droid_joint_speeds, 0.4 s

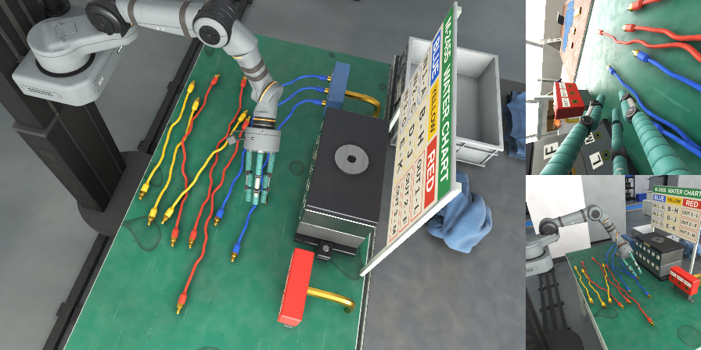R joints -36 40 72 80 114 -62 -167, 644 -183 82, 12 -81 -58, -90 17 -41, 33. Torso joints 832. Base. Camera 717 -647 1081, -6 48 -88, 97 23 6

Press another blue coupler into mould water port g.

[0.40, -0.27, 0.29, -0.58, 0.52, -0.28, -0.20, 0.74, -0.002, 0.000, 0.000, 0.000]
